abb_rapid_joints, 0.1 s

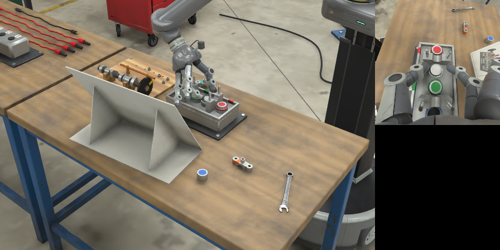R joints 23 75 -12 53 -101 -107 154, 662 -152 913, -10 70 -71, 97 22 7, 44, tips 0 -34 176, 30 123 158, 0 32 178, -30 123 159. Torso joints 868. Base. Camera 1604 943 1803, -50 -64 -58, -78 62 -1
MoveAbsJ [23.5,75.4,-11.5,52.8,-101.1,-106.6,153.6], vmax, fine, tool0;
g_MoveTo 43.6;
Set_thumb [0.0,-34.5,175.8];
Set_index [30.3,123.4,158.3];
Set_middle [0.0,32.4,177.9];
Set_ring [-30.3,122.9,158.7];
Set_torso [868.4];
Set_base [0.0,0.0,0.0];

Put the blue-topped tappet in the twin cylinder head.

MoveAbsJ [22.0,69.3,-12.6,58.2,-101.5,-106.2,153.1], vmax, fine, tool0;
g_MoveTo 48.0;
Set_thumb [0.0,-36.4,175.8];
Set_index [30.3,125.4,156.8];
Set_middle [0.0,34.1,177.8];
Set_ring [-30.3,125.4,156.2];
